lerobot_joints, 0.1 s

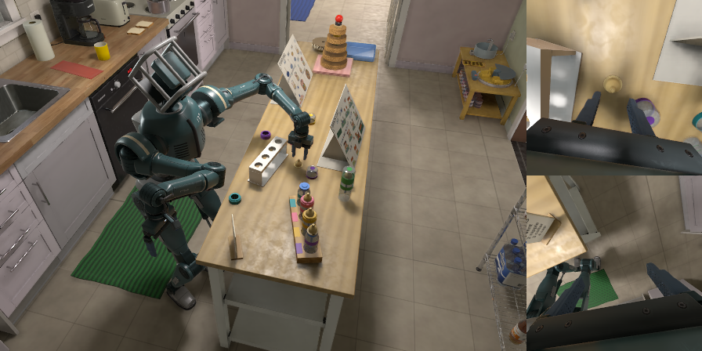R joints 85 -23 62 115 82 115 78, 349 -394 254, 0 -1 -100, 16 -99 1, 110. L joints 65 82 -75 105 -96 81 -57, 392 436 70, 1 0 -100, 99 17 1, 47. Torso joints 371. Base. Camera 1091 -897 1297, -42 61 -67, 83 56 0
{"right_j1.pos": 85.5, "right_j2.pos": -23.5, "right_j3.pos": 62.3, "right_j4.pos": 115.3, "right_j5.pos": 82.5, "right_j6.pos": 114.7, "right_j7.pos": 78.0, "right_grip.pos": 100, "left_j1.pos": 65.1, "left_j2.pos": 81.7, "left_j3.pos": -75.0, "left_j4.pos": 104.7, "left_j5.pos": -95.9, "left_j6.pos": 81.3, "left_j7.pos": -57.5, "left_grip.pos": 43, "t1.pos": 370.8, "forward.pos": 0.0, "left.pos": 0.0, "turn_left.pos": 0.0}

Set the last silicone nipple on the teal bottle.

{"right_j1.pos": 85.5, "right_j2.pos": -23.5, "right_j3.pos": 62.3, "right_j4.pos": 115.3, "right_j5.pos": 82.5, "right_j6.pos": 114.6, "right_j7.pos": 78.1, "right_grip.pos": 100, "left_j1.pos": 64.4, "left_j2.pos": 82.8, "left_j3.pos": -75.3, "left_j4.pos": 104.6, "left_j5.pos": -96.0, "left_j6.pos": 80.4, "left_j7.pos": -58.5, "left_grip.pos": 43, "t1.pos": 370.8, "forward.pos": 0.1, "left.pos": -0.1, "turn_left.pos": 0.0}
